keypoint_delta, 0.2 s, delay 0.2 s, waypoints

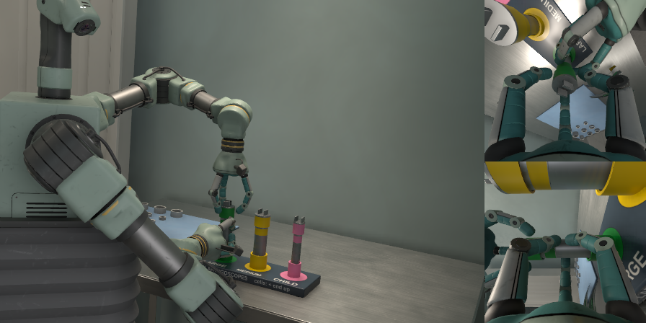R -3 420 1441, 45 0 89, -45 86 23, 25, tips 0 -16 143, 13 1 141, -27 17 147. L -11 354 1455, -1 100 -1, -66 -2 -75, 47, tips 0 31 147, 27 -16 147, -27 -16 147. Base. Camera 520, 1 16 99, 100 -8 0

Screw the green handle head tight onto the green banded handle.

R501500500492515505506488498t498505498i483511494m536478476 L501501500569500483430499517t500499500i500500500m500499500 B500500500
